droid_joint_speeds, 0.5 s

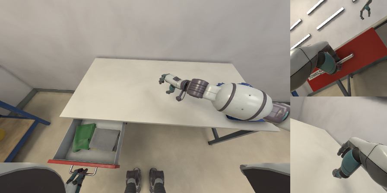R joints 60 63 -68 126 21 -37 51, 616 -142 953, 32 20 -93, 79 49 38, 63, tips 21 16 153, 30 99 155, 6 99 154. L joints 13 70 -107 106 -94 -100 143, 113 388 708, 71 -5 -71, -71 4 -71, 0, tips 21 -50 152, 30 -62 154, 5 -57 151. Torso joints 524. Base. Head 0 55. Camera 154 0 1488, 57 0 -82, 0 -100 0

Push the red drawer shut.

[0.00, 0.00, 0.00, -0.01, 0.00, 0.00, 0.00, 0.47, 0.000, 0.000, 0.000, 0.000, 0.000, 0.000, 0.000, 0.000, 0.000, 0.16, 0.03, 0.02, 0.07, 0.09, 0.16, -0.01, 1.00, 0.000, 0.000, 0.000, 0.000, 0.000, 0.000, 0.000, 0.000, 0.000, 0.002, 0.000, 0.000, 0.000, 0.00, 0.00]
